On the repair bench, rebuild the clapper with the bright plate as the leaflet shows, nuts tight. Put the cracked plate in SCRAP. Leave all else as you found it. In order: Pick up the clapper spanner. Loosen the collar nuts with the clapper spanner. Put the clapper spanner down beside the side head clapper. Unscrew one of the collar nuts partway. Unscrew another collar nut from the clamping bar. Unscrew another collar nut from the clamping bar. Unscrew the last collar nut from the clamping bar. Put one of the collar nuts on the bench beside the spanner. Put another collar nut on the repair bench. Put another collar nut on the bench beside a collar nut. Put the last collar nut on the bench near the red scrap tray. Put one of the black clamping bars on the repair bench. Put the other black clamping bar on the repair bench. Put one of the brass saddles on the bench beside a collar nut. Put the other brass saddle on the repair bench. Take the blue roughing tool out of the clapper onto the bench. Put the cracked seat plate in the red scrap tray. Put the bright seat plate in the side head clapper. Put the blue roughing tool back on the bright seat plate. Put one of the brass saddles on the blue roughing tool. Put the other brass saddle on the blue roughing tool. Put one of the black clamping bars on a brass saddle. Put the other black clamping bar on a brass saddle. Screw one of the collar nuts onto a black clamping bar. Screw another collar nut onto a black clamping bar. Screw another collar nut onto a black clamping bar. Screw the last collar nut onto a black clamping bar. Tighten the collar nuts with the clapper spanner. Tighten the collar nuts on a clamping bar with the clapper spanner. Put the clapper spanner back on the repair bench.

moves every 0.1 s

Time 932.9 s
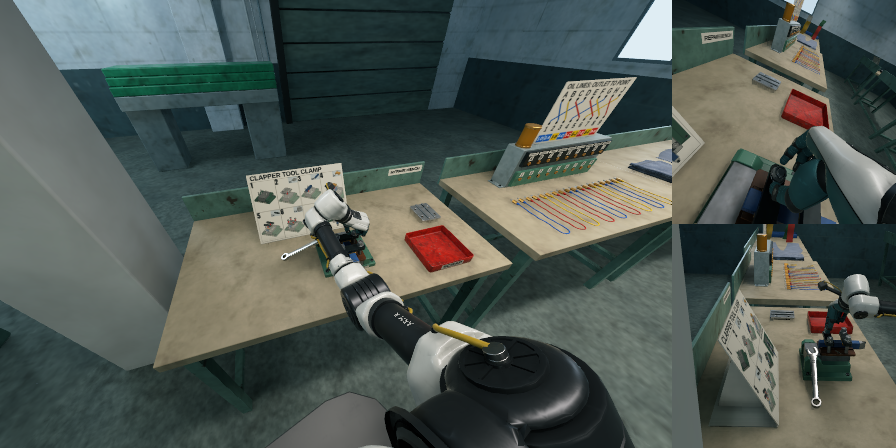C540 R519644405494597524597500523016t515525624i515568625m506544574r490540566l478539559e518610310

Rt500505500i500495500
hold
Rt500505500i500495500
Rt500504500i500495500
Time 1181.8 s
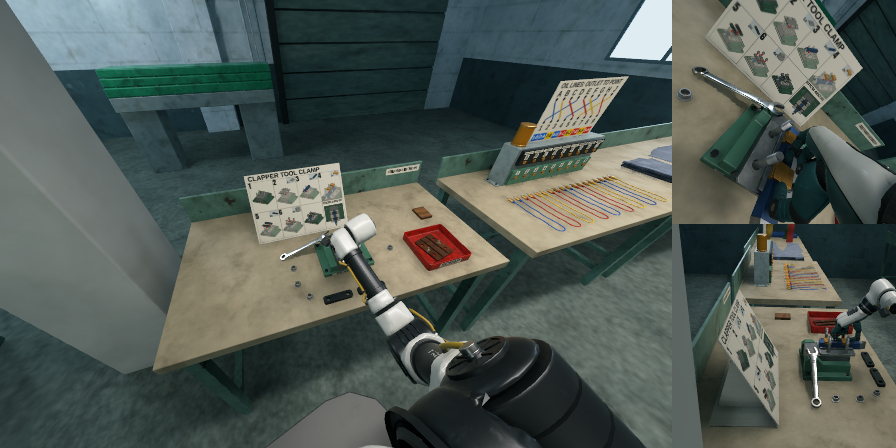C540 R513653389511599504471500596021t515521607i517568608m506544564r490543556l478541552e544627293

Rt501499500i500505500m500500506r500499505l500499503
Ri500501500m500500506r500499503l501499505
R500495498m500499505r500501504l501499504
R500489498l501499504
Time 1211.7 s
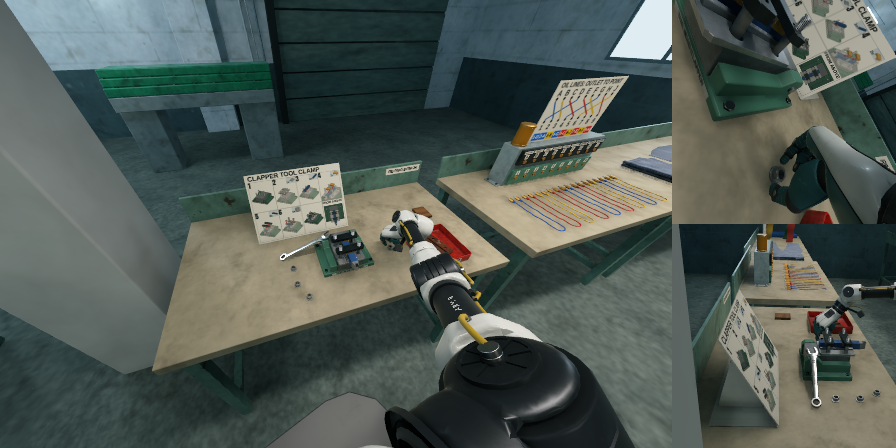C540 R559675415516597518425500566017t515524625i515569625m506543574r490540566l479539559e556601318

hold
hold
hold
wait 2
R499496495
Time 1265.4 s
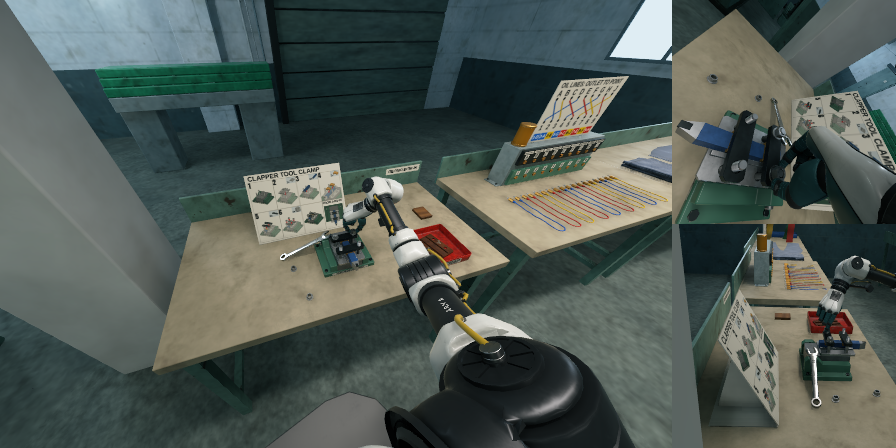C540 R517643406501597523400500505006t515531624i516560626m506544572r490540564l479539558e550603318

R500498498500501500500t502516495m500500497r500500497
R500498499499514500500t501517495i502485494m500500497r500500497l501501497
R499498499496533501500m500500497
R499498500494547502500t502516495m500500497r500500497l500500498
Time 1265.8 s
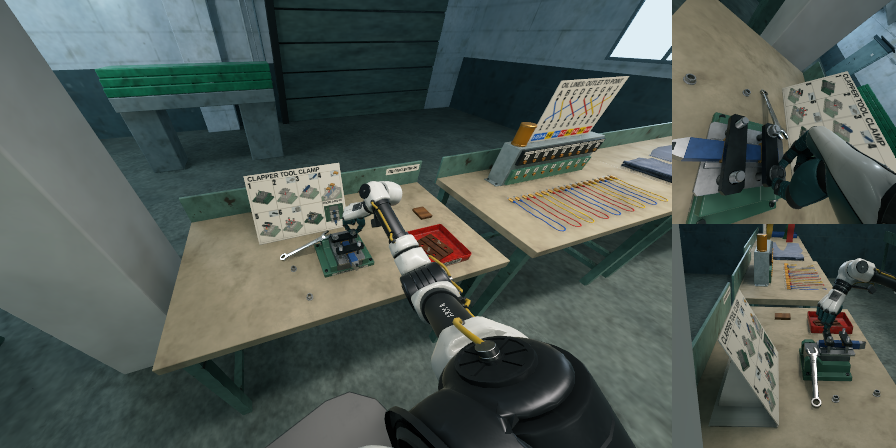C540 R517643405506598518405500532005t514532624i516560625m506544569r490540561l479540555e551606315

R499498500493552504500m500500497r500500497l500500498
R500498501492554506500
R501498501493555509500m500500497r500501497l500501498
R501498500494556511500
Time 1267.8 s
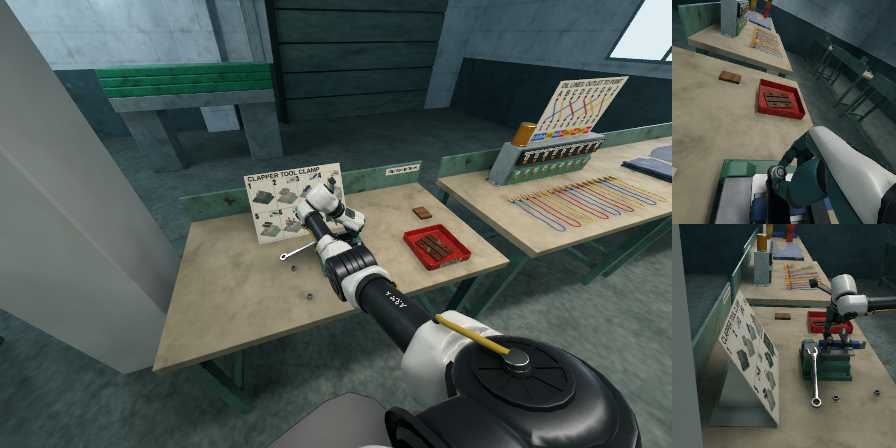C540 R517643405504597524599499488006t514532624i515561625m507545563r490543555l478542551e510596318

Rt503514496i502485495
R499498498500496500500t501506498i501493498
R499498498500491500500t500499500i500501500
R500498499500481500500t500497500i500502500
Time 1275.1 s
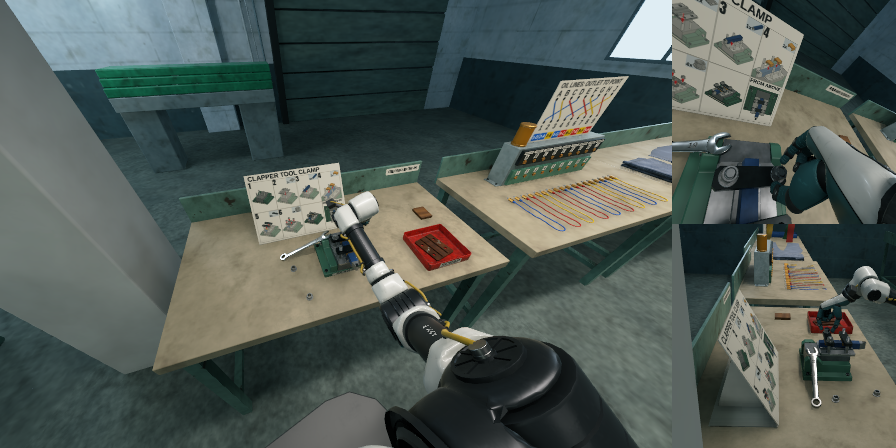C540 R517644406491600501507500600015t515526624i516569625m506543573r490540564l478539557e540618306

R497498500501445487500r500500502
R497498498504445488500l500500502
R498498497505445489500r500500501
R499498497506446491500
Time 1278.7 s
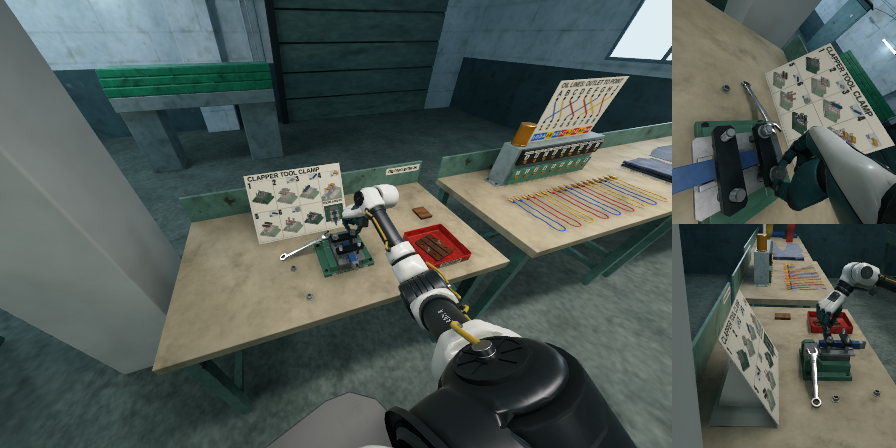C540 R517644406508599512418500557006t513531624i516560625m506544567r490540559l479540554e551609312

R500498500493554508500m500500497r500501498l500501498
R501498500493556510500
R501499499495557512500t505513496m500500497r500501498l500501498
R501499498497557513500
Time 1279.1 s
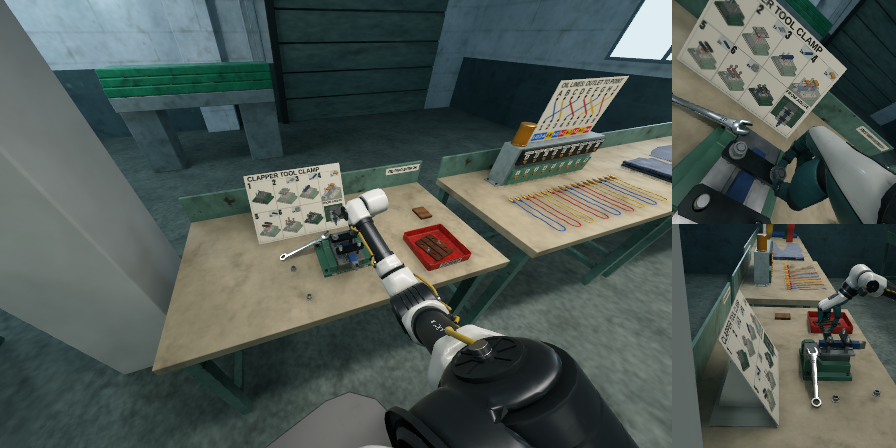C540 R517644406497600500479499598006t513531624i516560625m506544564r490541557l478541552e546615308

R501499496499557513500
R501499496501559512500i502486495m500501499r499501499
R500499495503560510500
R498499495505559507500
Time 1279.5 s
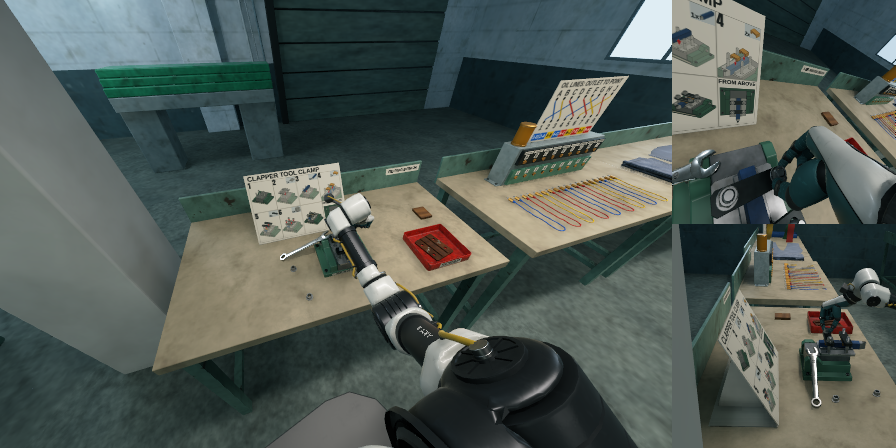C540 R518644406484598511555500584006t515532623i516560625m506545563r490542556l478542551e535618305

R497499495505559505500
R496499496503559503500
R496499497502552501500
R496498497500542499500
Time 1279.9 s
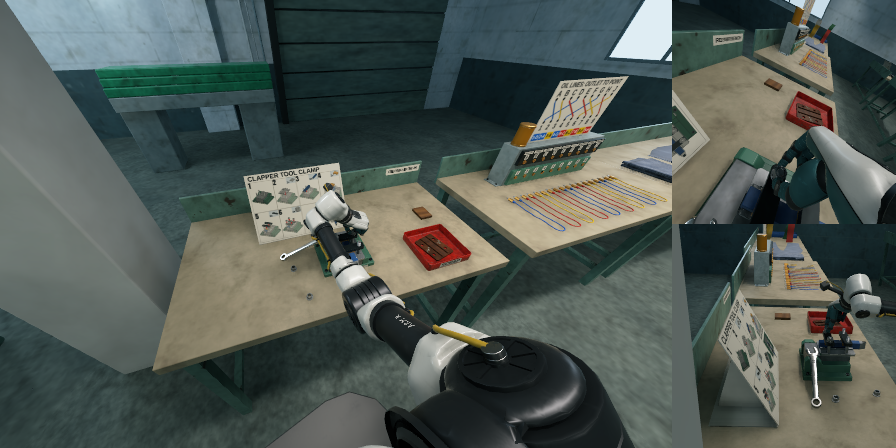C540 R518644406494597524597500524006t515532623i516560625m506545563r490542556l478542551e519611310

R496498498500534499500
R496498498499531500500
R497498498500522500500
hold
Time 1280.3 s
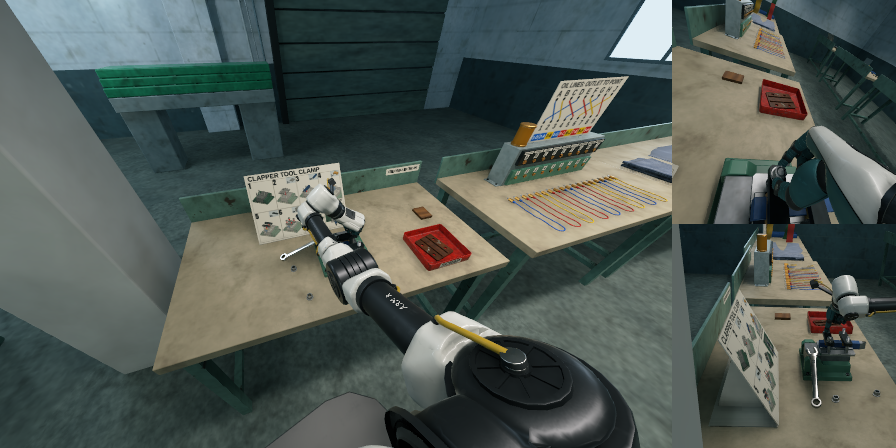C540 R517644405503597525599499489006t515532623i516561625m506545563r490542556l478542551e510597318

hold
R498498498499500501500
hold
hold
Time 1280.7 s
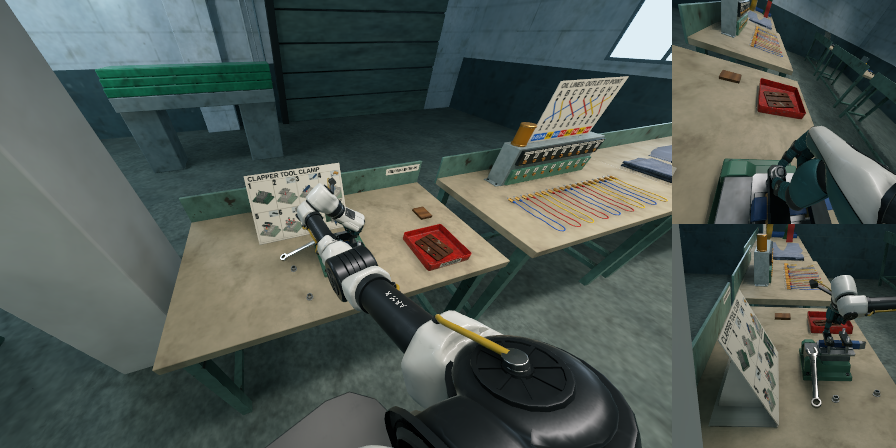C540 R517644405503597524599500488006t515532623i516561625m506545563r490542556l478542551e510596318

R498498498500495500500t503508498i501490497r500501500
R498498498500489500500t500502500i500498500r500501500
R499499499500477500500t500498500i500501500r500499500
R500499499500468500500t500496500i500503500r500499500
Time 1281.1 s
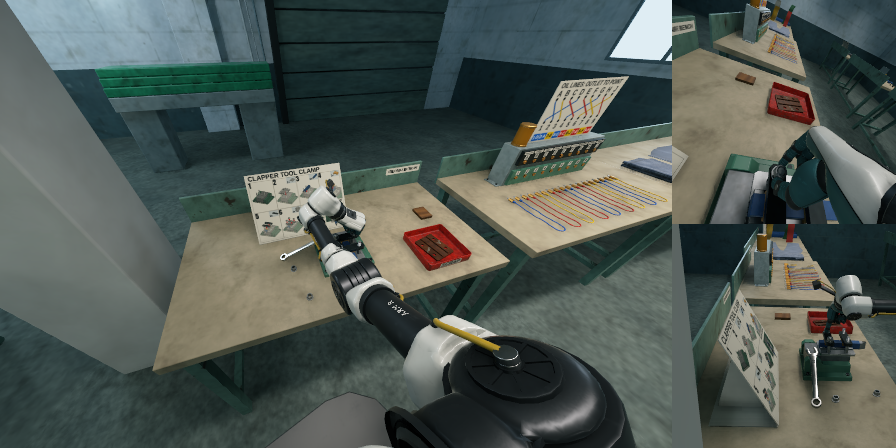C540 R517644405498597525600500508008t515531624i516564626m506545563r490542556l478542551e513602315

R501499499499461500500t500495500i501502499
R502498499498454500500t500498500i500501499
R502498500498447499500
R501498500497444497500
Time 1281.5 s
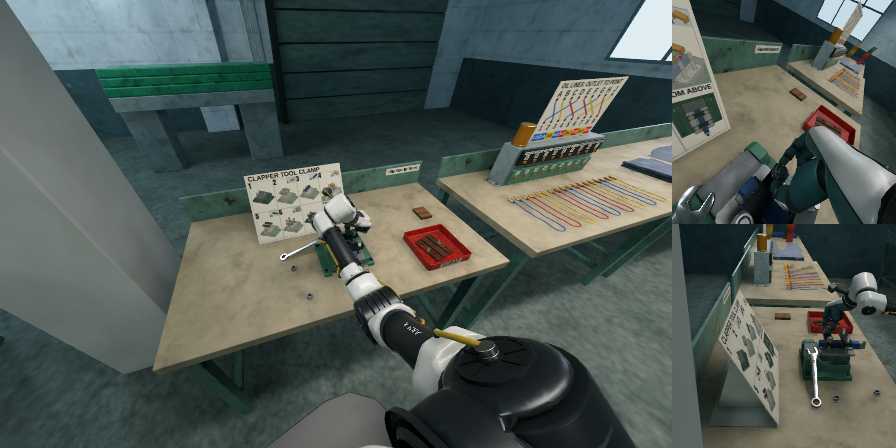C540 R517644405487597518581500558012t515528623i516566625m506545563r490541556l478542551e526616306

R500497501496443494500
R499497502496442492500t500499500i500502500m500499505r500499504l500499501
R499497501496442490500m500498507r500499503l501498505
R498497500498444488500t500498501m500498507r500499507
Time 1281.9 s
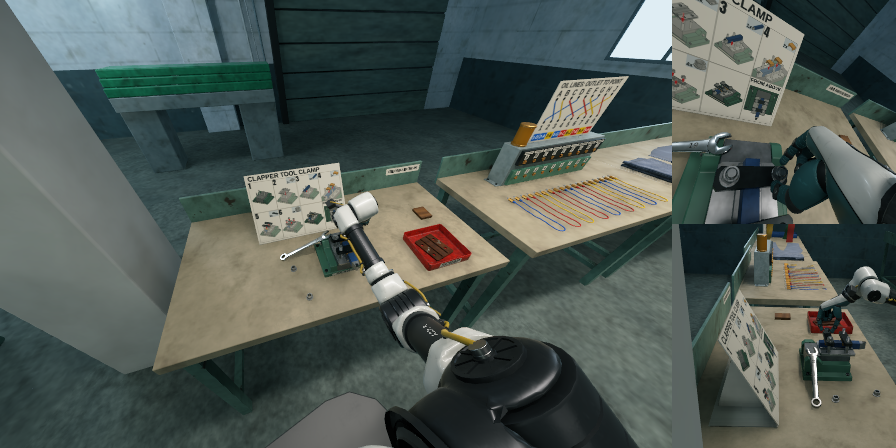C540 R517644406491600501507500600013t515527624i516567625m506543568r490540560l479540554e540618306

R498498499501444487500i499501500m500500505l500499503
R497498498503445488500m500501504r500500504l500500502
R498498498505445489500m500501503r500500502l500500502
R499498497507446491500r500500502
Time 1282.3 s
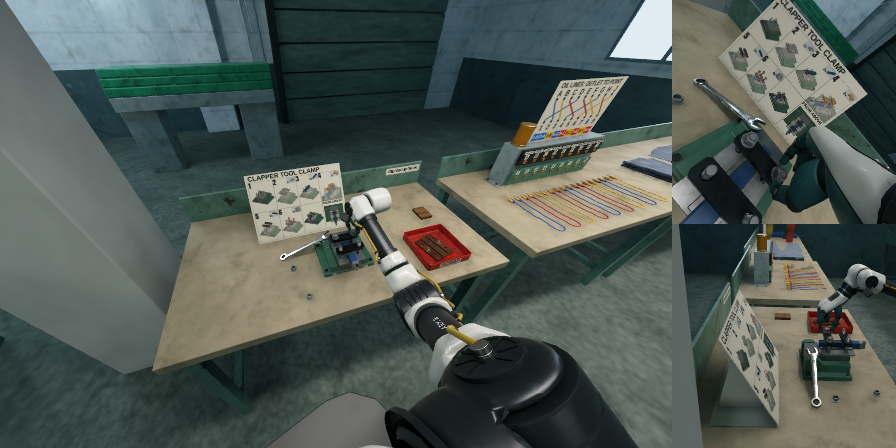C540 R517644406507600506438500578015t515526624i515568625m507543573r490540565l478539558e547614309

R500498497508447493500l500500502
R501498497508448495500m500500501
R501498497507449497500
R501498497505456499500l501500501
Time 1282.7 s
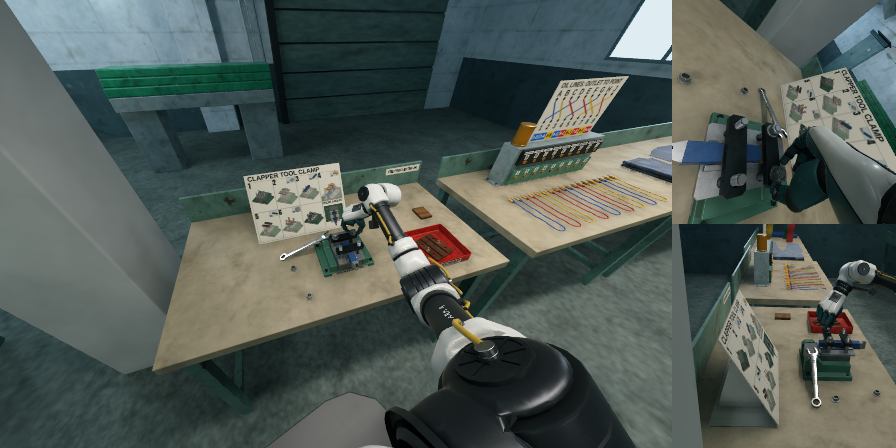C540 R517644406504598521402500520015t515526624i515568625m507543574r490540566l478539559e551607314

R500497498503474500500
hold
R500498498500498500500
hold
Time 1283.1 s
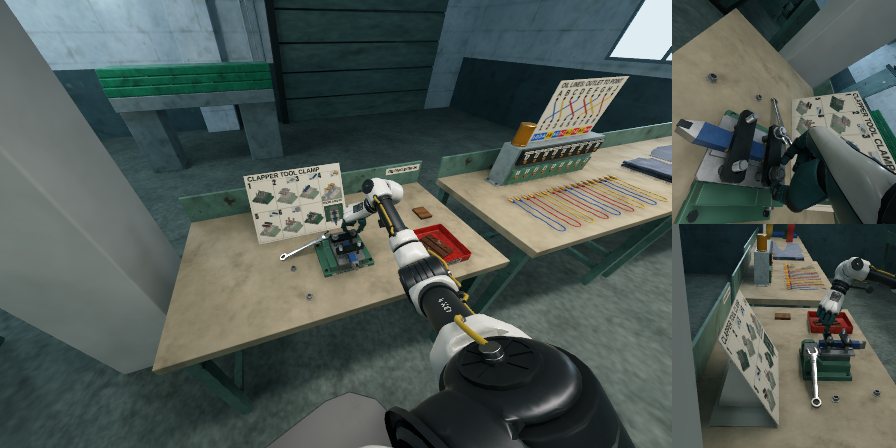C540 R517644406501597523400500505015t515526624i515568625m507543574r490540566l479539560e550603318

R500498498
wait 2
Rt500505500i500496500
hold
Rt500505500i500495500
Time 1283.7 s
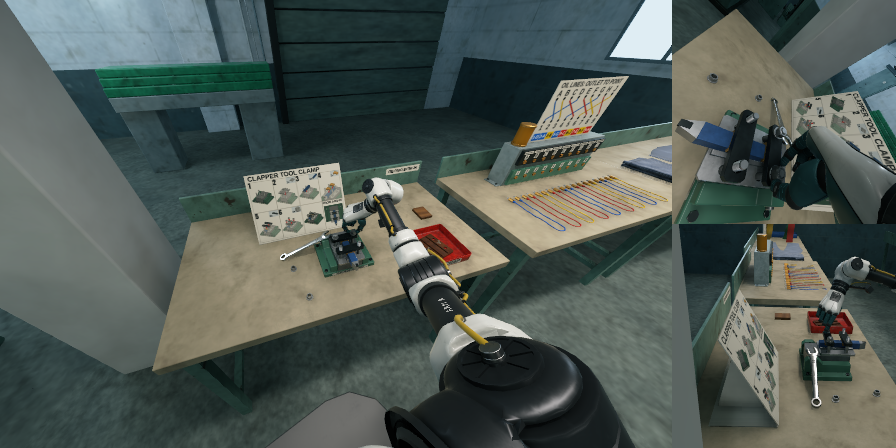C540 R517644406501597523400500505010t515529625i515565625m507543574r490540566l479539560e550603318

Rt500499500i500495500
Rt500499500i500495500
Ri501495500
Ri501495500
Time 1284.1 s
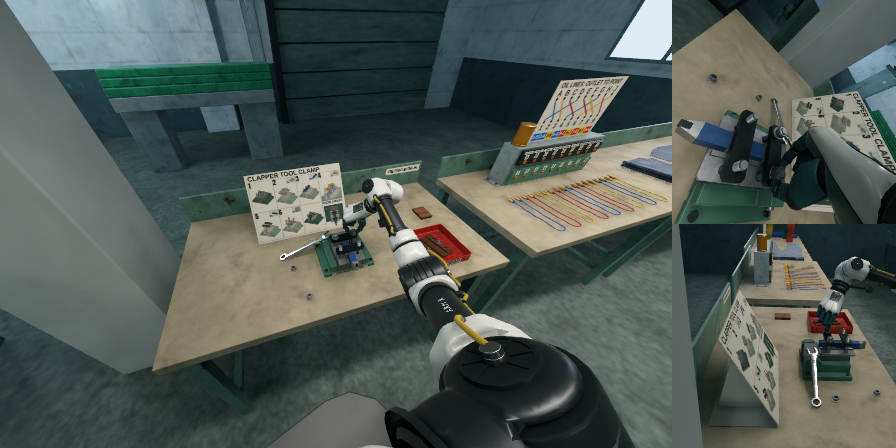C540 R517644406501597523400500505009t515528625i516560626m507543574r490540566l479539560e550603318

Rt501507498i501495498l500500499
Rt501513496i501490496m500500497r500501498l500500497
Rt501518495i502486494r500500497
R500498498499508500500t501516496m500500497r500500497l501500497
R499498499497526500500m500500497r500500497l501501498
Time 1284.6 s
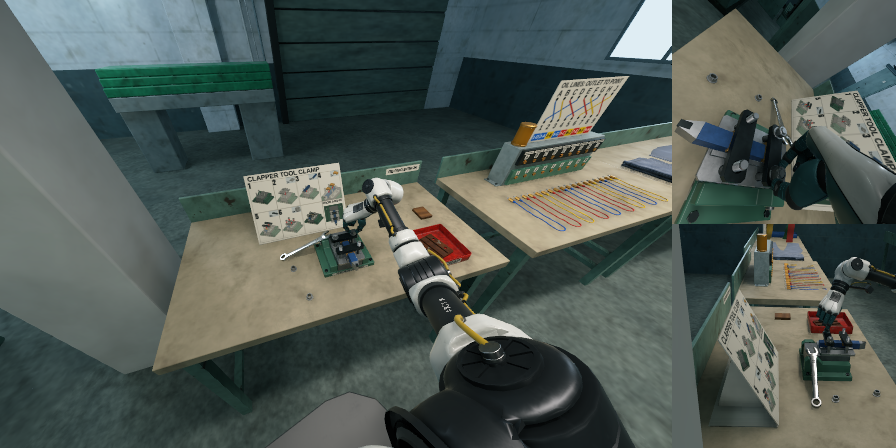C540 R517644405501597522400500508006t515531624i516559625m507543571r490540563l479539557e550604317

R499498500494542501500m500500497r500500497l501501498
R499498500493551503500m500500497r500500497l500500498
R500498500492553505500
R500498500493554508500t504514496m500500497r500501497l500500498
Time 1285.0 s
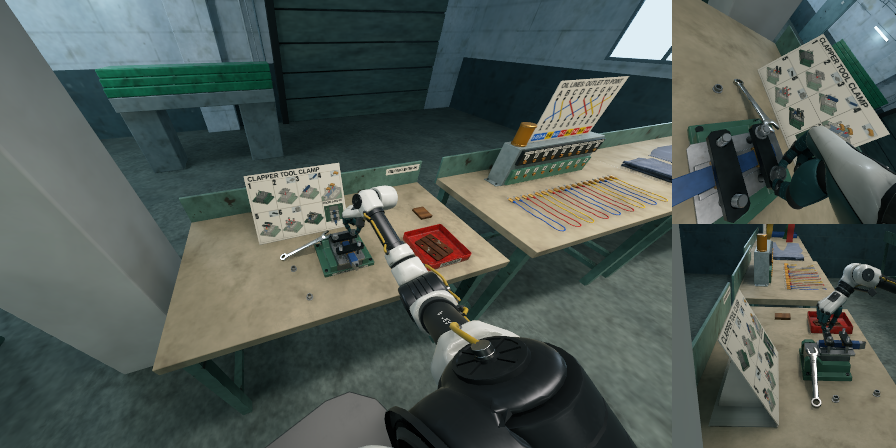C540 R517644406508599510423500564005t513531624i516560625m507544568r490540560l479540554e550611311

R501498500493554510500
R501498499495554511500m500500497r500501498l500501498
R502498498497555512500
R501499497499557513500m500501498r499501498
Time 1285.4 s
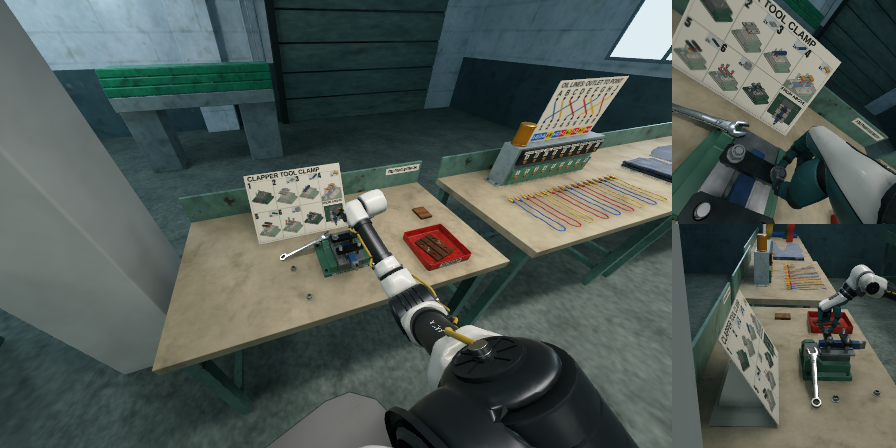C540 R517644406495600500487499599006t514531624i516560625m507544565r490541557l479541552e544616307

R501499496501558512500
R500499495503559510500m500501498r500501499l500501499
R499499495505559508500
R497499495505560505500
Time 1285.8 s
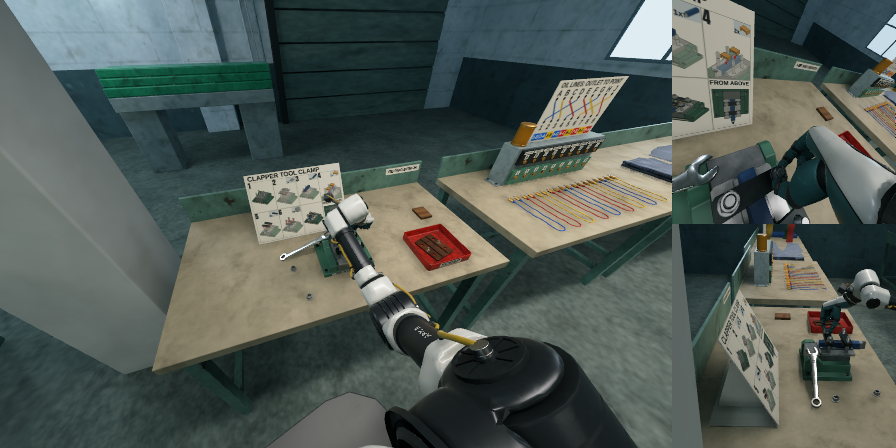C540 R517644406484598513561500579006t514532624i516560625m507545563r490542556l478542551e532618304

R496499496503559503500
R496498497502554501500
R496498497501543500500
R496498498500535500500
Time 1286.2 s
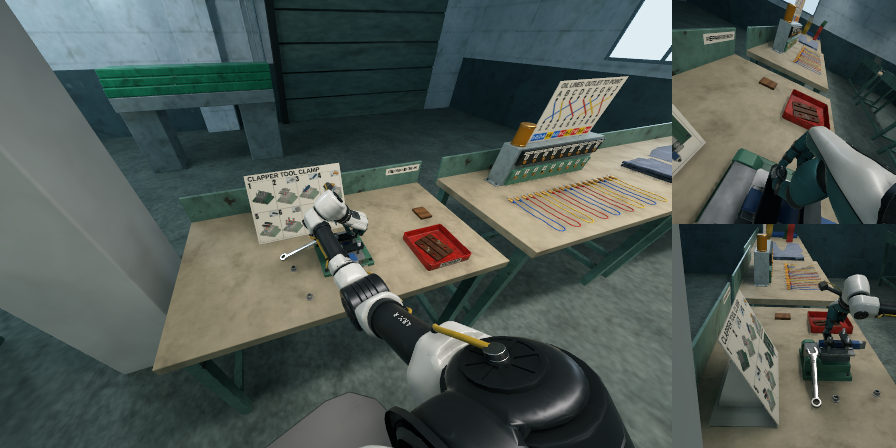C540 R518644406495597525598500519006t514532624i515561625m507545562r490542556l478542551e517608311

R497498498499531500500
R497498498499523500500
R497498498499512500500
hold
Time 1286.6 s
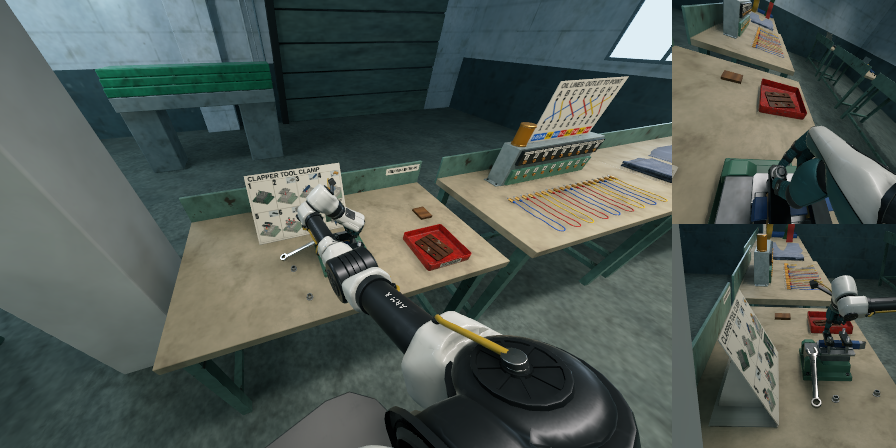C540 R517644406503597525599500488006t514532624i515561625m507545562r490542556l478542551e510596318

hold
R498498498500498500500t504512496i503485495r499501500
R498498498500494500500t502506498i501493498r500501500
R499498498500489500500t500499500i500501500r500499500
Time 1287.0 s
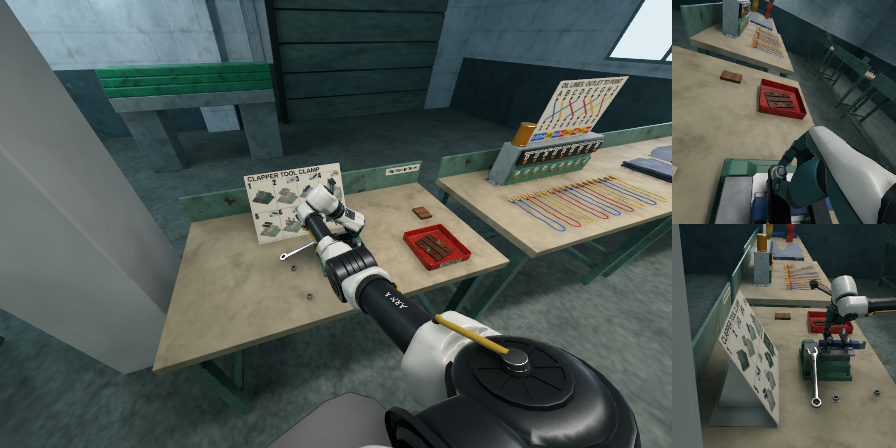C540 R517644405503597525599500490006t515532624i516561625m507545562r490543556l478542551e510597318

R500498499499478501500t499497500i499502500r500499500
R500498498499468500500t500495500i500503499
R501499498500461500500t500495500i500504499m500499503r500499502l500499502
R502499499499454500500m500499504r500499503l500499503
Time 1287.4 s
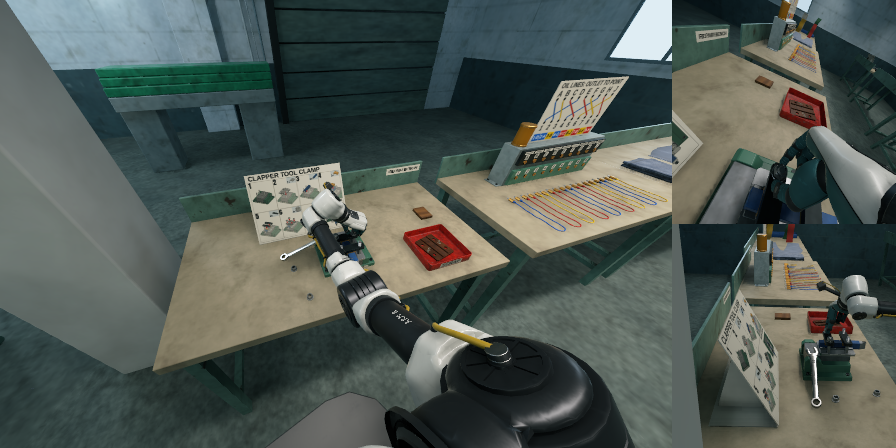C540 R517644405493597523596500528013t514528624i515566625m507545563r490541557l478542551e518610310

R503498500498448499500i500503500m500499506r500499507l501498506
R502497501496444496500i500501501m499500506l500499504
R500497501496443494500i500500501m499500506r500500504l500500503
R499497502496442492500m500500502r500500502l500500502
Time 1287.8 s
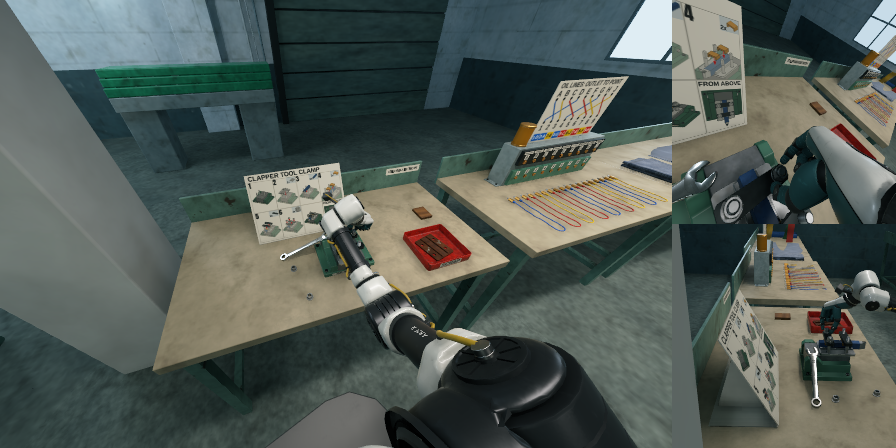C540 R517644406485598512561499579015t514526624i515569625m506544570r490540563l478540556e533618305

R498498501497442490500m500500502r500500502
R497498500498444489500m500500502r500500502
R497498499500445488500l501500501
R498498499503445488500m500500502
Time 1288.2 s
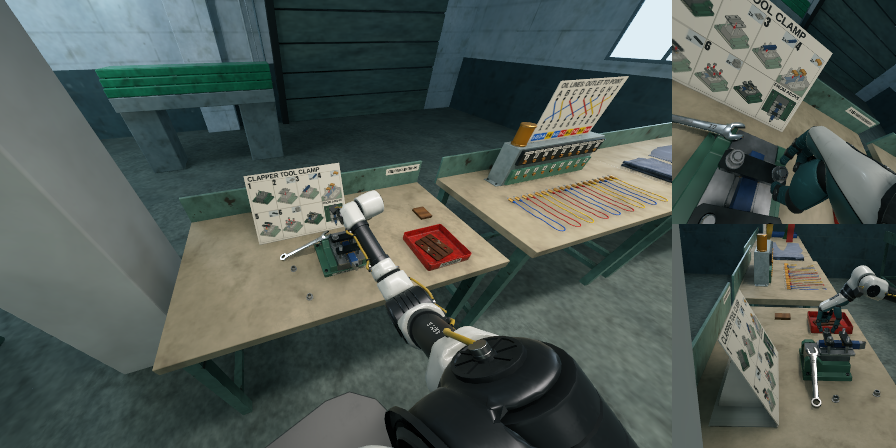C540 R517644406498600500480500598015t514526624i515569626m506543573r490540566l478540558e544616307

R498498498506445488500
R499498497507446491500l500499501
R499498497507447493500
R501498497507448495500
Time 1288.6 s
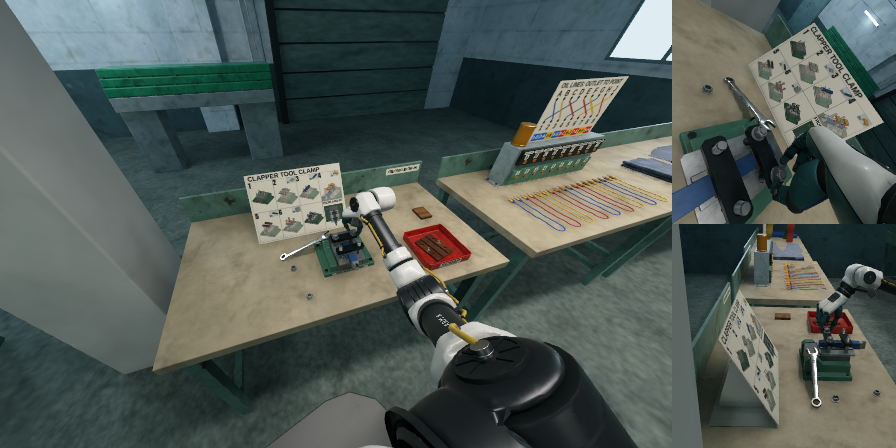C540 R517644406509599512419500559015t514526624i515569626m506543574r490540566l479539559e550611311

R501498496507449497500
R501497497506456499500
R500497498503474500500
hold
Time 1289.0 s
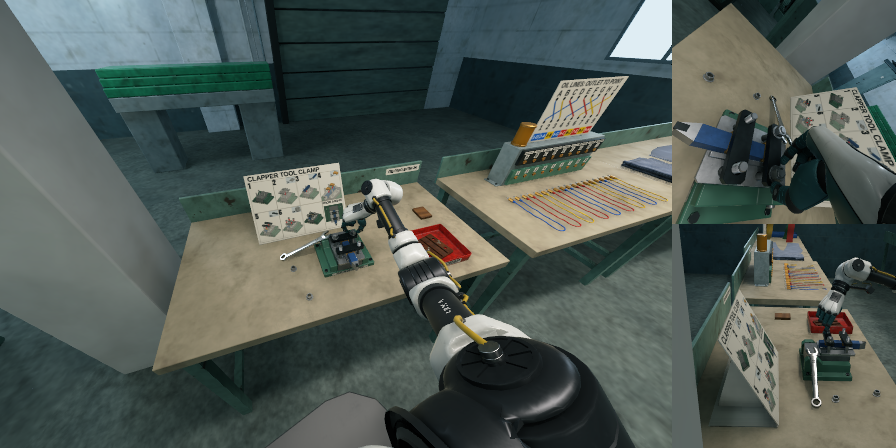C540 R517644406501597523400500506015t514526624i515569626m506543574r490540566l479539560e550603317

hold
hold
hold
R500498498500500500500
Rt501504501i500493500
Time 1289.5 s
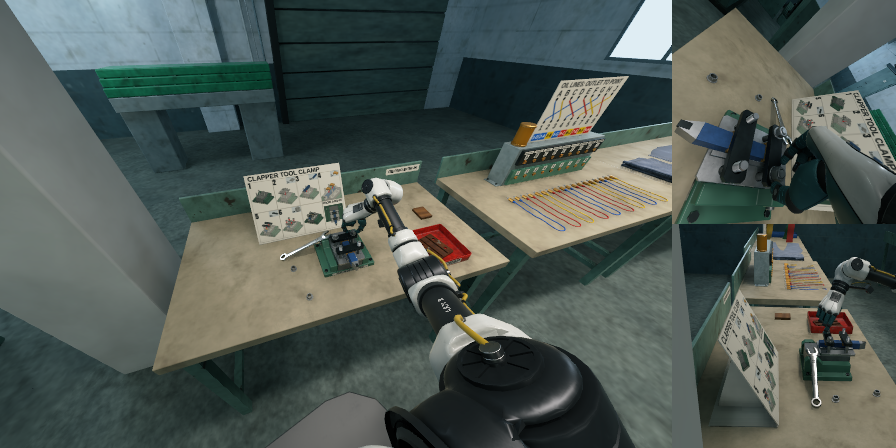C540 R517644406501597523400500505015t514526624i515569626m506543574r490540566l479539560e550603318

hold
Rt500504500i500493499
Rt500500499i501493500
Ri501494500
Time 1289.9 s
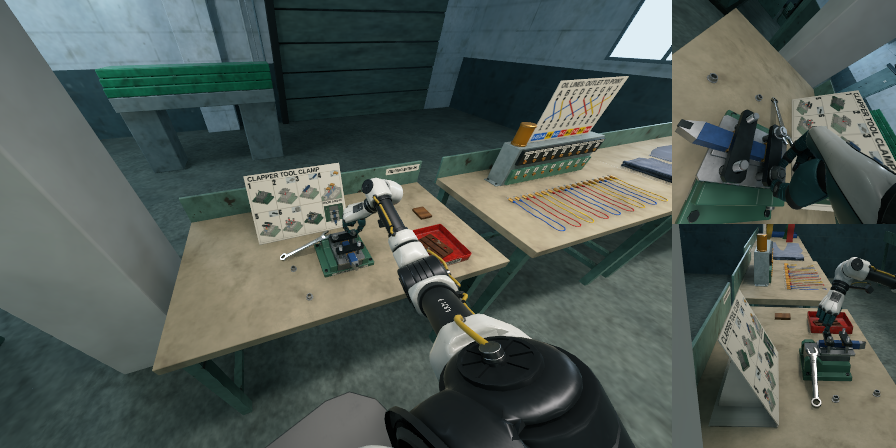C540 R517644405501597523400500505008t515529625i515561626m506543574r490540566l479539560e550603318

Rt500504499i500498499
Rt501511498i501493497m500500499r500500499l500501499
Rt502517496i502488495m500500497r500500497l501500497
R500498499499507500500t502517495i502486494l501500497
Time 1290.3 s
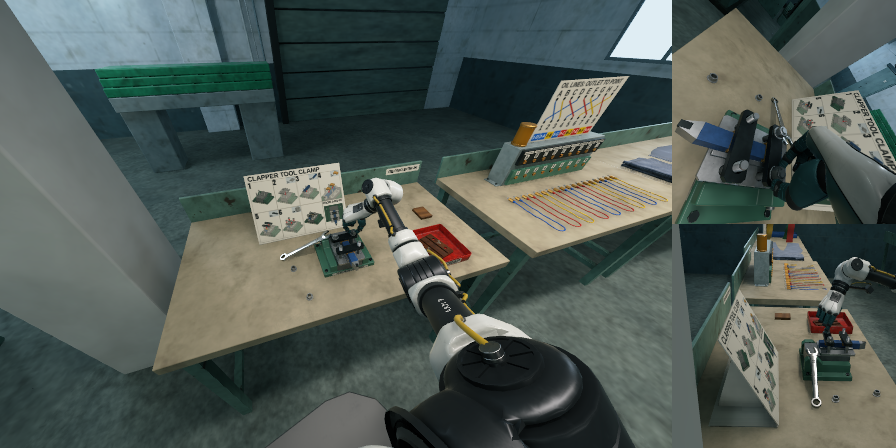C540 R517644405501597523400500505006t515530624i516560625m506544573r490540565l479539558e550603318

R499498499497525501500t502517495i503485494m500500497r500500497l501501497
R499498500495541501500m500500497r500500497l501500497
R499498500493550503500m500500497r500500497l500500498
R499498500492552505500m500500497r500500497l500500498
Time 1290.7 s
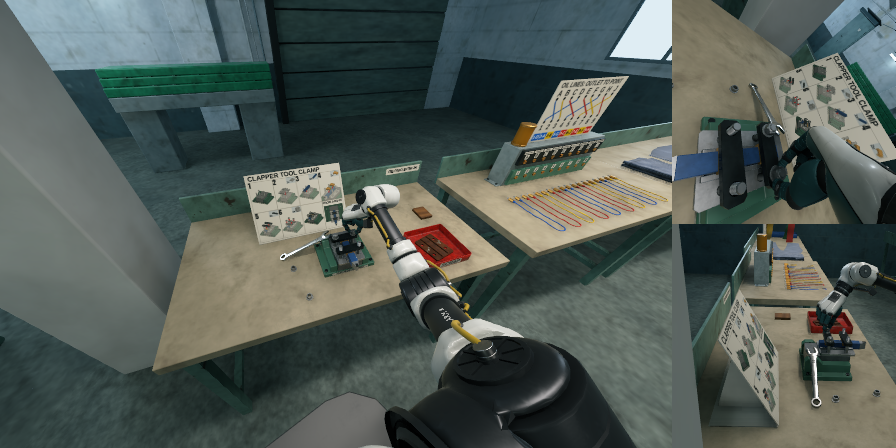C540 R517644406507598516409500541005t513531624i517560625m506544569r490540561l479540555e551609312

R500498500493554508500
R501498500493556510500t505516496m500500497r500501497l500501498
R501498499495556512500
R501499498497556512500m500500497l500501498
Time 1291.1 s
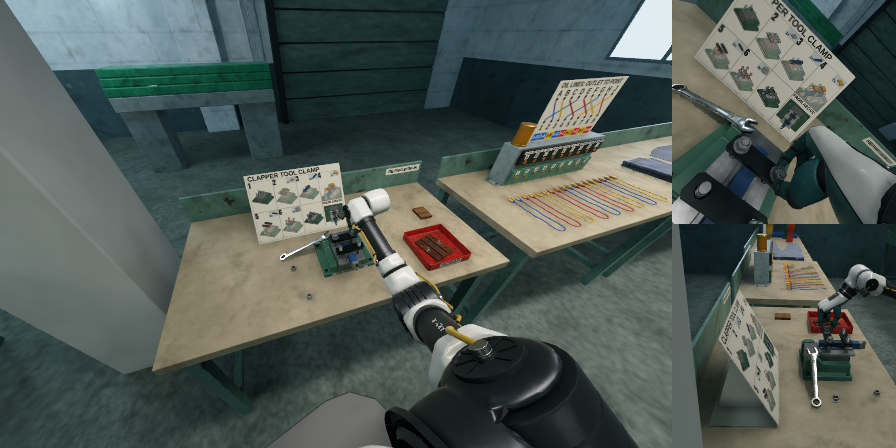C540 R517644406499600500469499595005t513532624i517560625m507544566r490541558l479540552e546615308

R501499497499555512500t506515495r499501499
R501499497501556512500
R500499496503556510500m500501499r499501499l500501499
R499499496504556508500
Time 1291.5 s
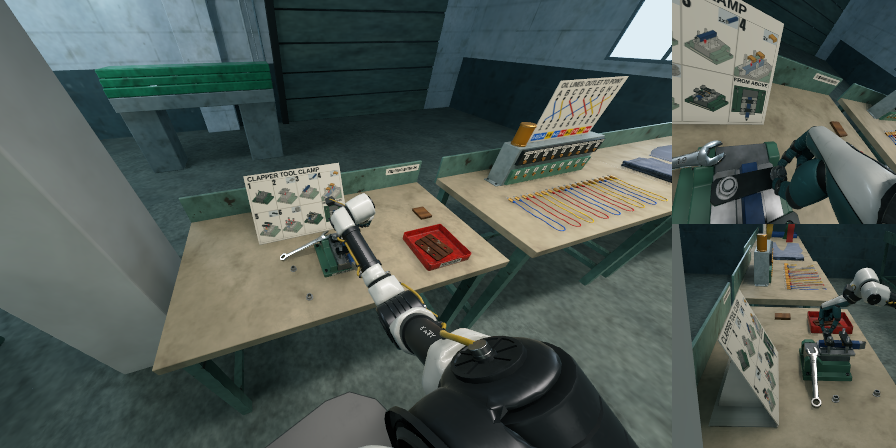C540 R517644406485599507542500591005t514532624i517560625m507544564r490542557l478541551e536619305

R497499496504556505500
R497499496504556503500
R496498497502552501500
R496498498501548500500
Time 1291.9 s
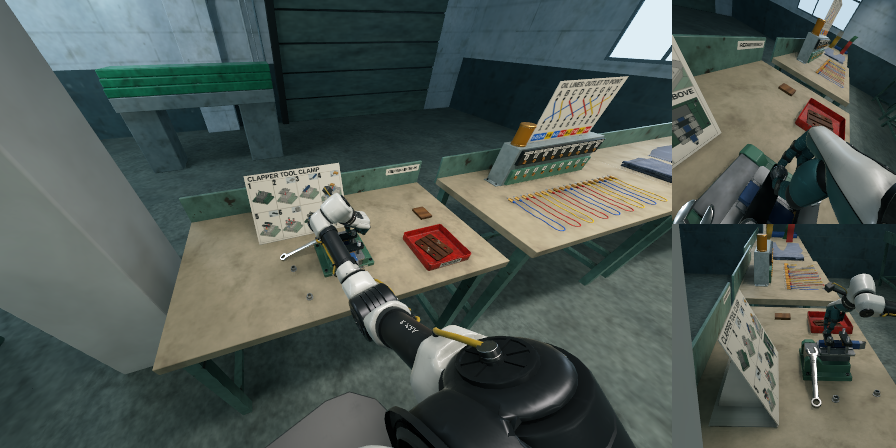C540 R517645406490597523592500539005t514532624i517561625m507545563r490542556l478542551e521613308

R496498498500536500500
R497497498500520499500t506514496r500501500
hold
hold
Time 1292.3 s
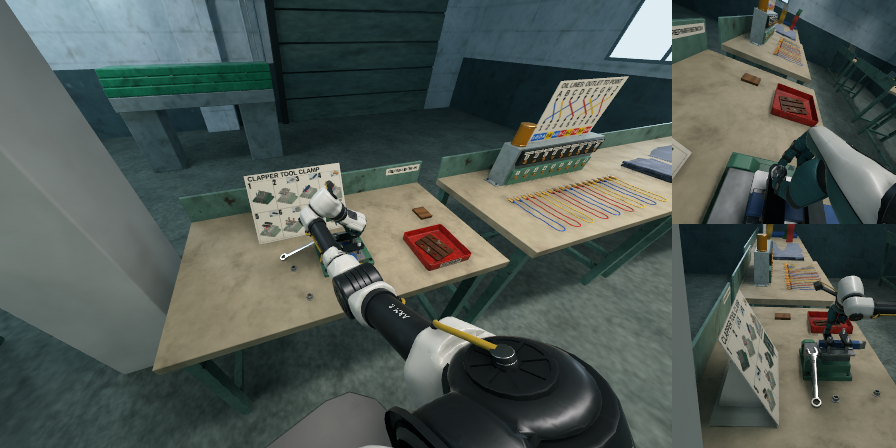C540 R517644405499597525600499507005t515532624i517561625m507545563r490542556l478542551e514604314

hold
Rt504510497i501487496
Rt501504499i500496499
Rt499499500i500501500
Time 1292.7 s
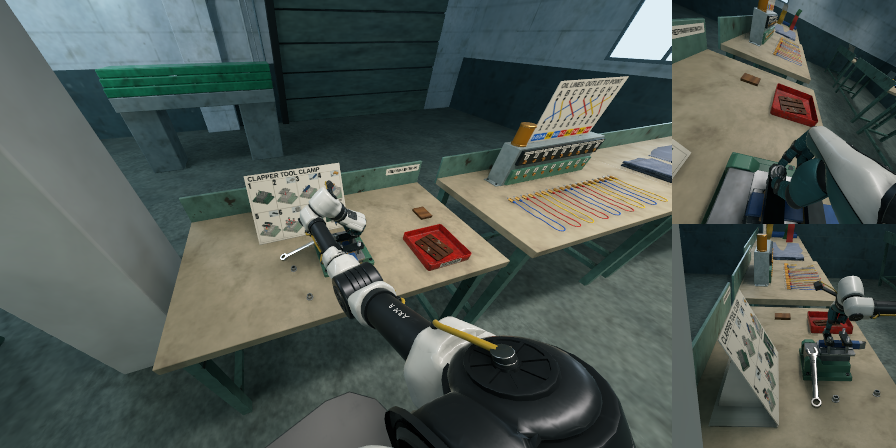C540 R517644405499597525600499507006t515532624i516562626m507545563r490543556l478542551e513604314

Rt500497500i501503500
R499498498t500495500i500504500
Rt500493500i499506499m500499505r500499502l500498504
Rm500500506r500498506l500499503
